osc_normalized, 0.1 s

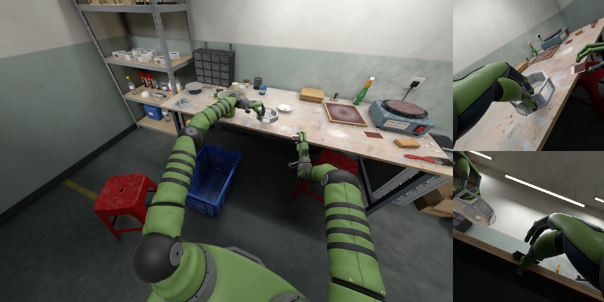R 934 -107 10, 95 28 -16, 15 4 99, 60, tips 16 3 145, 23 78 144, 6 78 144. L 946 167 107, 34 -28 -90, -69 58 -44, 3, tips 18 -32 146, 24 -50 145, 6 -51 143. Camera 50 32 664, 65 27 -71, 39 -92 0

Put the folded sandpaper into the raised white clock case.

[0.000, 0.000, 0.000, 0.000, 0.000, 0.000, 0.31, 0.003, 0.026, 0.001, 0.006, -0.016, 0.002, 0.001, -0.020, 0.003, 0.000, 0.000, 0.000, 0.000, 0.000, 0.000, 1.00, 0.000, 0.000, 0.000, 0.000, 0.000, 0.000, 0.000, 0.000, 0.000]
